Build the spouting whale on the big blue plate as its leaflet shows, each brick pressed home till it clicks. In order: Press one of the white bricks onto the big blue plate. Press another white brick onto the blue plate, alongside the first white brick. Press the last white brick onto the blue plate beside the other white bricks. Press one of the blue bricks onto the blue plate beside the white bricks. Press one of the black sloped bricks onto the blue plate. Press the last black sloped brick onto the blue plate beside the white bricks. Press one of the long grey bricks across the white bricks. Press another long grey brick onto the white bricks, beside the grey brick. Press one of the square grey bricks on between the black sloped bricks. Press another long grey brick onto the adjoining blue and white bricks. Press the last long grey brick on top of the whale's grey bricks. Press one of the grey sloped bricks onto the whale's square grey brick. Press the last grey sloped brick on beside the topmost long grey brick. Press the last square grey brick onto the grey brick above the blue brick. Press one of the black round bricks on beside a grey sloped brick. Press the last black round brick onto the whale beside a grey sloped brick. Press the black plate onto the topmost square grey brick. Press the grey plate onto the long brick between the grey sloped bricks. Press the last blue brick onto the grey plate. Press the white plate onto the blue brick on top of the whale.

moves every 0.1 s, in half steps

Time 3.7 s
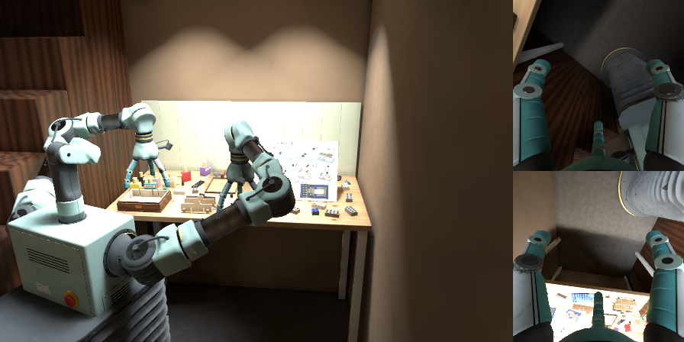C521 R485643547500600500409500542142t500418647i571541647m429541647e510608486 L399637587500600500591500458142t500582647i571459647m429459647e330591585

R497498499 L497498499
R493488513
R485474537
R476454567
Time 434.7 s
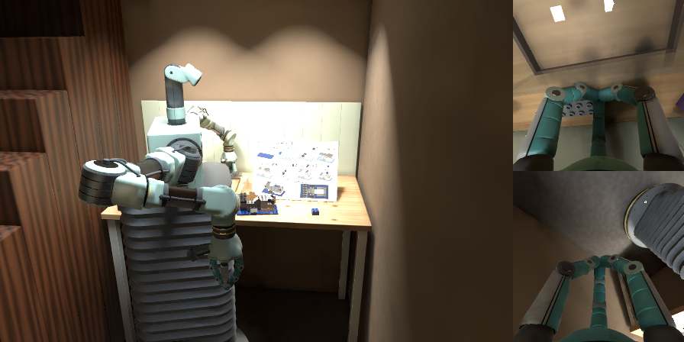C521 R478665470501600500499500600000t500494646i507506646m494506647e412587455 L458707783500600497403499474000t500508633i507497634m494497633e420610739

L536496488496500500500
L536498488
L537498485495500498500
L536496488
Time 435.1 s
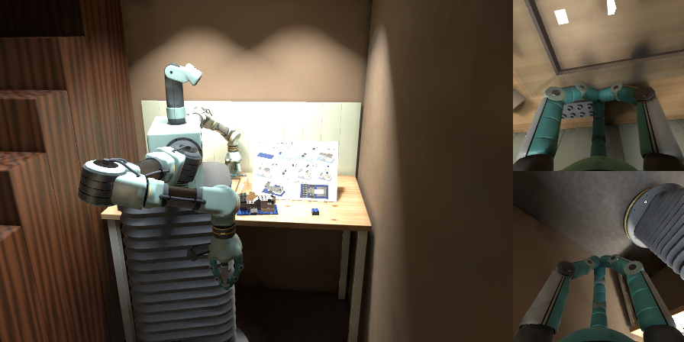C521 R478665470500600500499500600000t500494646i507506646m494506647e412587455 L463707782500600494403499474000t500508633i507497634m494497633e425611739

L533496490m503502497
L528496490497500499500
L525498492
L519498493497500499500
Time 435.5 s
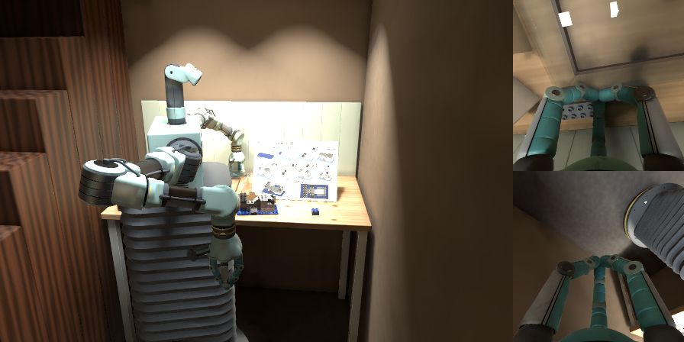C521 R478665470500600500499500600000t500494646i507506646m494506647e412587455 L469707780501600492403499474000t500508633i507497633m494497633e429612739

L513498495
Li497502497
hold
L499492498
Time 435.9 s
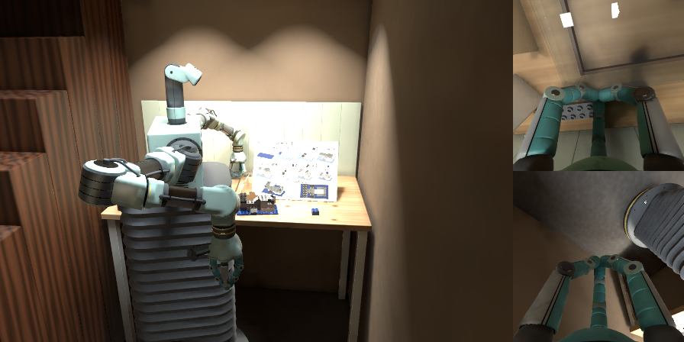C521 R478665470500600500499500600000t500494646i507506646m494506647e412587455 L470707780501600492403499474000t500508633i507497633m494497633e431612739

L497486499
L497476499
L497464499t500498498
L499454498
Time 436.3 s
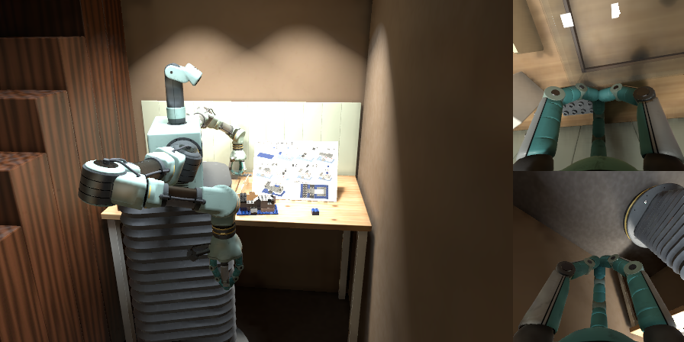C521 R478665470501600500499500600000t500494646i507506646m494506647e412587455 L470704780501600492403499474000t500508632i507497633m494497633e429611739

L499448498
L501448497t500498499
L499454498m503501498
L499466498
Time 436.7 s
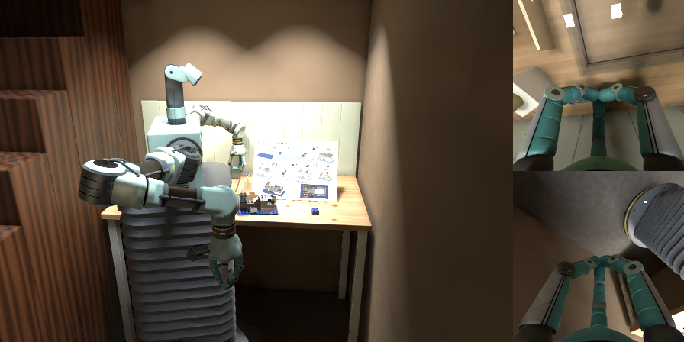C521 R478665470501600500499500600000t500494646i507506646m494506647e412587455 L470696779501600492403499474000t500508632i507497633m494497633e425609739

hold
hold
L497496499
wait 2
L509478482t500501499i499501498m500500498
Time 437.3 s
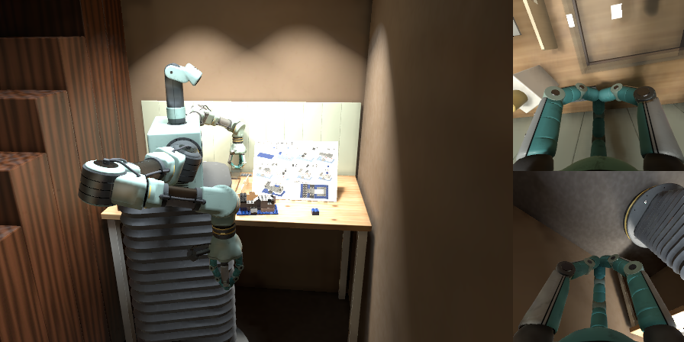C521 R478665470500600500499500600000t500494646i507506646m494506647e412587455 L470695779501600492403499474000t500508632i507497633m494497633e424608739

L522460468500504500500t500511502i509495501m490494501
L534444462504518500500t500520502i520489501m479488502
L540442468508536498500t500523502i522487502m477487502
L535454484515562494500m485491500
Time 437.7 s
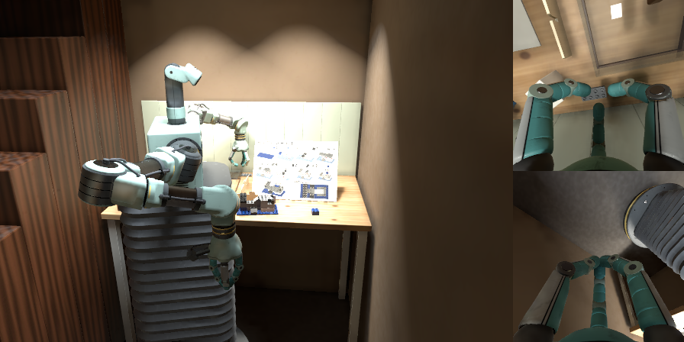C521 R478665470501600500499500600000t500494646i507506646m494506647e412587455 L475688775500600494402499482037t500527634i523488634m477487634e421607739

L524470499518582491500t500507500i507495500m493496500
L514486511520598487500
L510494515519604485500
L509500518518604482500t500499500
